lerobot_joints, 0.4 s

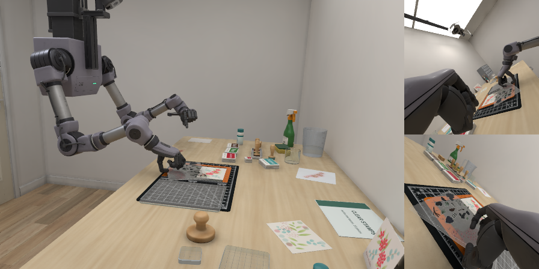R joints 13 5 101 19 -68 -17, 575 -253 20, 18 6 -98, 93 31 19, 17, tips 15 24 109, 23 69 110, 5 44 75, -11 40 66, -27 38 60. L joints 18 13 103 82 -70 -53, 560 114 142, 30 -64 -71, -31 64 -71, 0, tips 21 -44 81, 20 -46 124, 5 -44 75, -11 -40 66, -27 -38 60. Torso joints 591. Base. Camera 829 -1305 400, -13 97 -20, 99 14 3
{"right_j1.pos": 12.9, "right_j2.pos": 5.1, "right_j3.pos": 101.2, "right_j4.pos": 19.2, "right_j5.pos": -68.3, "right_j6.pos": -16.9, "right_grip.pos": 18, "right_thumb_x.pos": 15.3, "right_thumb_y.pos": 23.8, "right_thumb_z.pos": 108.7, "right_index_x.pos": 22.9, "right_index_y.pos": 68.7, "right_index_z.pos": 109.8, "right_middle_x.pos": 5.0, "right_middle_y.pos": 43.7, "right_middle_z.pos": 74.6, "right_ring_x.pos": -11.3, "right_ring_y.pos": 39.9, "right_ring_z.pos": 66.1, "right_little_x.pos": -27.1, "right_little_y.pos": 37.7, "right_little_z.pos": 59.6, "left_j1.pos": 17.9, "left_j2.pos": 12.6, "left_j3.pos": 103.0, "left_j4.pos": 81.5, "left_j5.pos": -70.3, "left_j6.pos": -53.1, "left_grip.pos": 0, "left_thumb_x.pos": 21.3, "left_thumb_y.pos": -43.9, "left_thumb_z.pos": 80.5, "left_index_x.pos": 20.3, "left_index_y.pos": -45.9, "left_index_z.pos": 124.1, "left_middle_x.pos": 5.0, "left_middle_y.pos": -43.7, "left_middle_z.pos": 74.6, "left_ring_x.pos": -11.3, "left_ring_y.pos": -40.0, "left_ring_z.pos": 66.3, "left_little_x.pos": -27.1, "left_little_y.pos": -37.8, "left_little_z.pos": 59.7, "t1.pos": 590.7, "forward.pos": 0.0, "left.pos": 0.0, "turn_left.pos": 0.0}

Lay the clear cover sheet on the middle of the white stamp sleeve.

{"right_j1.pos": 7.7, "right_j2.pos": 7.3, "right_j3.pos": 105.3, "right_j4.pos": 25.1, "right_j5.pos": -54.8, "right_j6.pos": -18.5, "right_grip.pos": 18, "right_thumb_x.pos": 15.5, "right_thumb_y.pos": 23.6, "right_thumb_z.pos": 109.0, "right_index_x.pos": 22.8, "right_index_y.pos": 68.8, "right_index_z.pos": 109.9, "right_middle_x.pos": 5.0, "right_middle_y.pos": 43.5, "right_middle_z.pos": 75.2, "right_ring_x.pos": -11.3, "right_ring_y.pos": 39.8, "right_ring_z.pos": 66.6, "right_little_x.pos": -27.1, "right_little_y.pos": 37.8, "right_little_z.pos": 60.0, "left_j1.pos": 18.0, "left_j2.pos": 12.6, "left_j3.pos": 102.9, "left_j4.pos": 81.5, "left_j5.pos": -70.3, "left_j6.pos": -53.1, "left_grip.pos": 0, "left_thumb_x.pos": 21.9, "left_thumb_y.pos": -43.2, "left_thumb_z.pos": 80.0, "left_index_x.pos": 20.4, "left_index_y.pos": -46.7, "left_index_z.pos": 124.8, "left_middle_x.pos": 5.0, "left_middle_y.pos": -43.7, "left_middle_z.pos": 74.6, "left_ring_x.pos": -11.2, "left_ring_y.pos": -40.0, "left_ring_z.pos": 66.2, "left_little_x.pos": -27.0, "left_little_y.pos": -38.0, "left_little_z.pos": 60.3, "t1.pos": 590.7, "forward.pos": 0.0, "left.pos": 0.1, "turn_left.pos": 0.0}
